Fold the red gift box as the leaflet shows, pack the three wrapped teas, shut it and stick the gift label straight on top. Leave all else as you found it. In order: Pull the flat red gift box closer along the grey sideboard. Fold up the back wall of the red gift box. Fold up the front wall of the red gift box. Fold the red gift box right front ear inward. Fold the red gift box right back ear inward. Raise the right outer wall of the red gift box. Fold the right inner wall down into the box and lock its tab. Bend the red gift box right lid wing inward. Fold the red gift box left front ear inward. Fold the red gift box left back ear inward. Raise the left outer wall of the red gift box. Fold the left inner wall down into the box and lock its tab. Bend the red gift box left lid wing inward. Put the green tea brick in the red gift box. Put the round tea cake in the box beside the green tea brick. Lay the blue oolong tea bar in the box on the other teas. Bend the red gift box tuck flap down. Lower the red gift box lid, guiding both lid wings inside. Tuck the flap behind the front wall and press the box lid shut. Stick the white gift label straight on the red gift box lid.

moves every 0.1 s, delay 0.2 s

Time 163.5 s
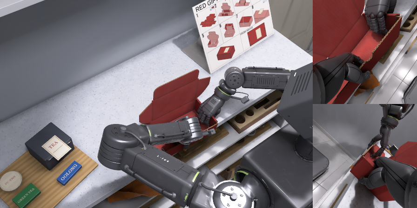C552 R557791455496600497421495438003t513534603i517550605m504550603r490549601l477550591e647740461 L531789426509597477534476409026t518459601i517422606m503420605r490419602l477419589e481704375

hold
hold
Li500498499
hold
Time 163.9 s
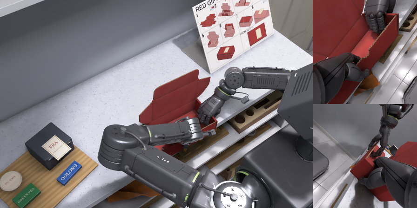C552 R557791455496600497421495438003t513534603i517550605m504550603r490549601l477550591e647740461 L531789425509597477534476409023t518454600i517420606m503418605r490419602l477419589e481704375

R500499500499500500500t501528485i499480491r500496498
R499499500493501497500t500526487i500481492m500493497
R499498500486503494500t500524488i499482492
R499497500480504492500t500524488i500483492m500494497r500497499
R498497501478504492500t502524488i502485493m500495497
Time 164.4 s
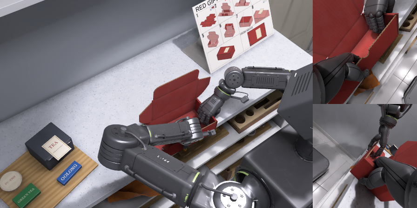C552 R557790455499600491421493440004t511533604i514549604m504549603r490548601l477550591e646740461 L531789425509597477534476409023t518454600i517419605m503418604r490419602l477419589e481704375

R498498500478504492500r500498499
R499499499480504493500t502524489
R499503500486503494500t504524489i501487494m500496498
R499508501491502496500t507526488i502488495m500497499
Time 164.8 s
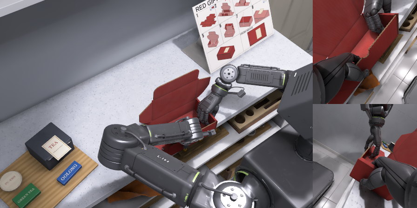C552 R557790454506595469417487445005t508531604i515548604m504549602r490548601l477550591e641742461 L531789425509597477534476409023t518454600i517419605m503418604r490419602l477419589e481704375

R499512501t509528487i502490496r500499500
R500515501
R500516501t508530485i500490496m500499500r500501501 Lm500501501
R500515501r500500501 Li500499500
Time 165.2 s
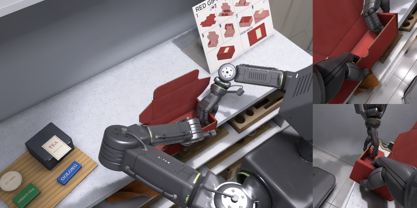C552 R557790454507594466417487446005t508530605i517547604m504547602r490547600l476550591e640742461 L531789425509597477534476409023t518452599i517418605m503416604r490419602l477419589e482704375

hold
Rr500499500
Rr500498499
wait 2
Rt506524489i500493497m500500501r500499500
Rt506520492i501495498m500502501r500500501
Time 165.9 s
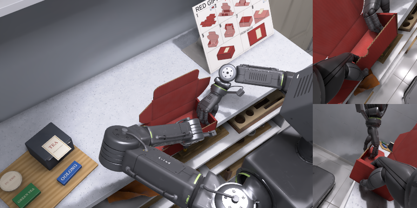C552 R556790454506594468417487446006t509529604i517547604m504549603r490547602l476550591e640742461 L531789425509597477534476409023t517451599i517417605m503415604r490419602l477419589e481704375

R500515501t505517494i501497499l501501501
R500516501t505515495i500498500m499502501
R500517501t504514496m499502501
Rt504513496i500499500r500499500l501499500
R501518501t504512496
R501519501m500501500
Rt504511497
Ri500499500
Rt503511497
hold
